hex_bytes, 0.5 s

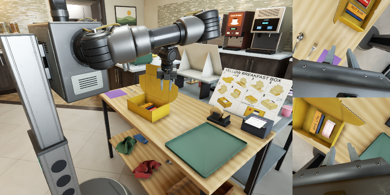R 112 339 897, 1 98 20, 99 2 -11, 37. L -156 306 1232, 17 97 -17, -54 -5 -84, 34. Base. Camera 1349, -1 41 91, 100 2 0

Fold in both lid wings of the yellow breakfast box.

8E99526A98D38193DFAC8800800800800800800AFE800800800
